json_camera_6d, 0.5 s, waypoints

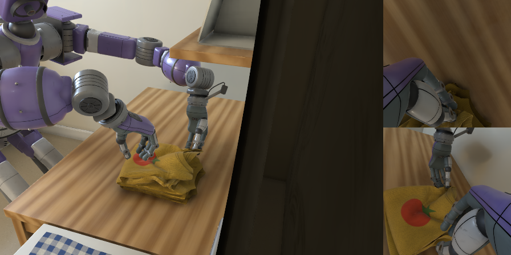R -142 61 778, -14 82 56, 83 -22 51, 17, tips 15 31 124, 21 63 125, 4 63 126, -13 63 121. L 13 67 952, -20 83 -53, -11 -55 -82, 0, tips 14 -37 125, 22 -50 126, 5 -50 127, -13 -47 121. Base. Camera 592, 3 -87 -49
{"right": {"position": [-0.142, 0.061, 0.778], "rotation": [-0.541, -0.537, 0.647, 0.830, -0.217, 0.514], "gripper": 0.017, "thumb": [0.015, 0.031, 0.124], "index": [0.021, 0.063, 0.125], "middle": [0.004, 0.063, 0.126], "ring": [-0.013, 0.063, 0.121]}, "left": {"position": [0.013, 0.067, 0.952], "rotation": [0.974, 0.103, -0.201, -0.111, -0.555, -0.825], "gripper": 0.000, "thumb": [0.014, -0.037, 0.125], "index": [0.022, -0.050, 0.126], "middle": [0.005, -0.050, 0.127], "ring": [-0.013, -0.047, 0.121]}, "base": [0.000, 0.000, 0.000]}

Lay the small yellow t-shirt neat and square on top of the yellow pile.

{"right": {"position": [-0.170, 0.058, 0.783], "rotation": [-0.541, -0.538, 0.646, 0.830, -0.217, 0.514], "gripper": 0.017, "thumb": [0.015, 0.030, 0.125], "index": [0.021, 0.063, 0.125], "middle": [0.004, 0.063, 0.125], "ring": [-0.013, 0.064, 0.121]}, "left": {"position": [-0.014, 0.063, 0.957], "rotation": [0.974, 0.104, -0.201, -0.111, -0.556, -0.824], "gripper": 0.000, "thumb": [0.020, -0.078, 0.103], "index": [0.018, -0.026, 0.113], "middle": [0.006, -0.035, 0.118], "ring": [-0.013, -0.047, 0.121]}, "base": [0.028, 0.003, 0.003]}
